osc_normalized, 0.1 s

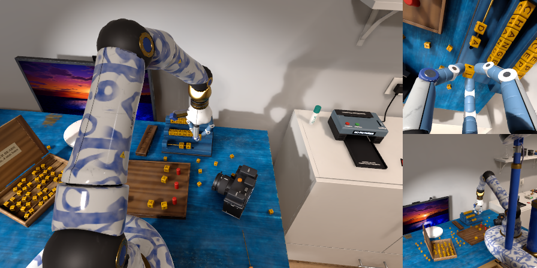R 598 -128 102, 8 0 -100, 99 -15 8, 18, tips 0 -17 146, 14 9 147, -15 8 146. Base. Camera -78 -167 731, 73 3 -68, 7 -100 3

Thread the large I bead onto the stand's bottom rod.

[0.000, 0.001, -0.019, 0.000, 0.000, 0.000, 0.95, 0.000, 0.000, 0.000, 0.000, 0.000, 0.000, 0.000, 0.000, 0.000, 0.000, 0.000, 0.000]
